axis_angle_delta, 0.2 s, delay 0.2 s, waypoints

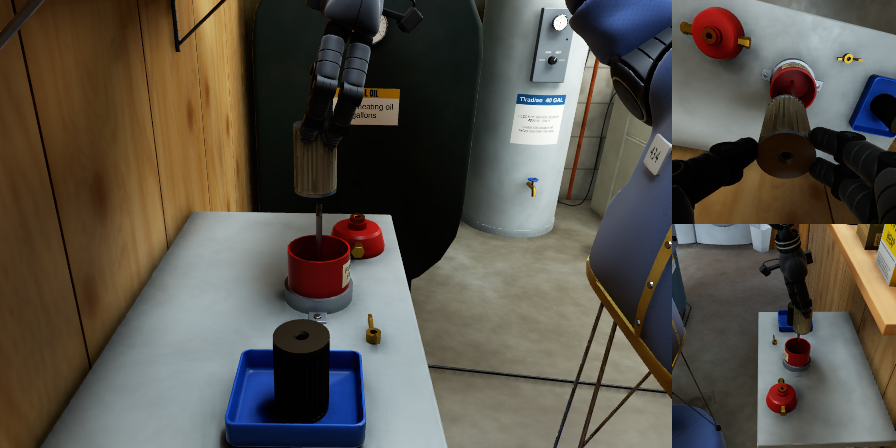R 585 -6 242, 26 6 -96, -23 97 0, 44, tips 0 -34 176, 15 32 177, -15 34 178. Camera 511 631 389, 7 -91 -41, -100 -9 2

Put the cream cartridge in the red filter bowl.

position: -0.6 1.2 -0.1; rotation: 0.26 0.48 0.84 0.9; gripper: 3.0; thumb: 0.0 1.3 -0.4; index: 0.0 -0.8 -0.2; middle: 0.0 -1.3 -0.3
